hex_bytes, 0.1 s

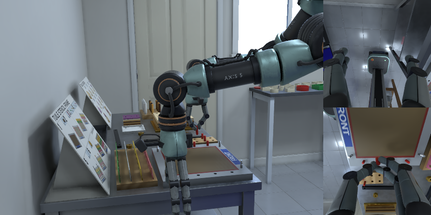R 132 326 1224, 0 100 -2, -98 0 -18, 0, tips 0 -8 145, 12 11 147, -12 2 144. L 18 322 643, 0 100 0, -15 0 99, 126, tips 0 75 145, 12 -74 147, -12 -74 147. Base. Camera 450, -1 20 98, 100 3 0

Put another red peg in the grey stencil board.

94586380E7FC82E801FFF800800800800800800800800800800800800800800800000800800800800800800800800800800800800
